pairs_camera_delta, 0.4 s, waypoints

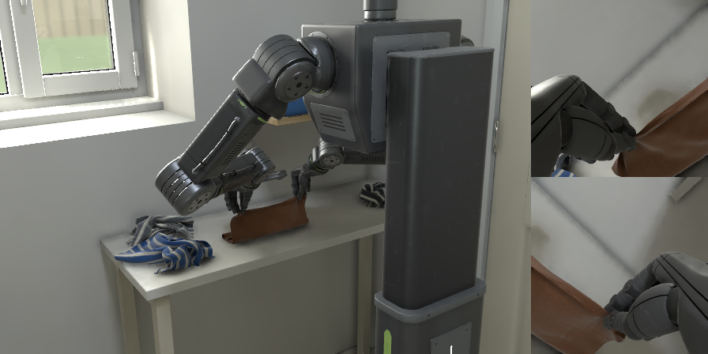R 95 52 1644, -8 90 42, -56 -39 73, 0, tips 13 35 105, 18 42 105, 3 40 106, -10 38 102, -23 40 92. L -64 86 1552, -4 90 44, 49 40 -77, 0, tips 14 -35 105, 18 -44 106, 2 -39 105, -10 -38 102, -23 -40 92. Base. Camera 1420, -3 -96 -29

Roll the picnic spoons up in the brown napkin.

R: position x=-1 y=-1 z=+2 rotation rx=-0.2 ry=+0.1 rz=-0.1 thumb thumb_x=+6 thumb_y=+37 thumb_z=-24 index index_x=-3 index_y=-21 index_z=-11 middle middle_x=+1 middle_y=-12 middle_z=-7 ring ring_x=+0 ring_y=+1 ring_z=+0 little little_x=+0 little_y=+0 little_z=+0 | L: position x=-1 y=-1 z=+2 rotation rx=-0.2 ry=+0.0 rz=-0.1 thumb thumb_x=+5 thumb_y=-38 thumb_z=-24 index index_x=-3 index_y=+25 index_z=-13 middle middle_x=+2 middle_y=+9 middle_z=-6 ring ring_x=+0 ring_y=+0 ring_z=+0 little little_x=+0 little_y=+0 little_z=+0
